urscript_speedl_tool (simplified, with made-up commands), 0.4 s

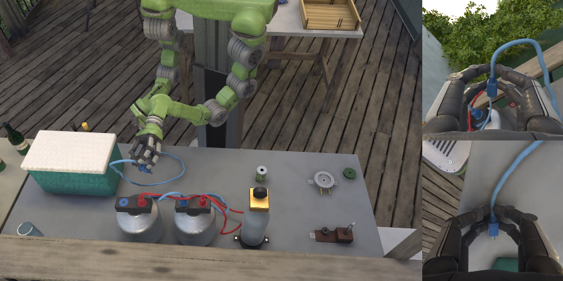R -289 1219 902, 6 98 -19, 31 -20 -93, 3, tips 18 -10 143, 18 8 143, -18 16 145, -18 -14 144. L -237 861 590, -18 11 -98, -82 53 21, 4, tips 18 9 144, 18 -11 144, -18 -15 145, -18 15 145. Base. Camera 2033, -1 78 62, 100 1 0

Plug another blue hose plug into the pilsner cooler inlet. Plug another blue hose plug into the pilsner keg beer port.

right: speedl(in_tool([0.000, 0.000, 0.000, 0.00, 0.00, 0.00]), a=5)
right: rq_move(255)
right: set_thumb([0.000, 0.000, 0.000])
right: set_index([0.000, 0.000, 0.000])
right: set_middle([0.000, 0.000, 0.000])
right: set_ring([0.000, 0.000, 0.000])
left: speedl(in_tool([-0.029, 0.166, 0.125, -0.14, 0.28, -1.02]), a=5)
left: rq_move(255)
left: set_thumb([0.000, 0.000, 0.000])
left: set_index([0.000, 0.000, 0.000])
left: set_middle([0.000, 0.000, 0.000])
left: set_ring([0.000, 0.000, 0.000])
set_base([0.000, 0.000, 0.000])
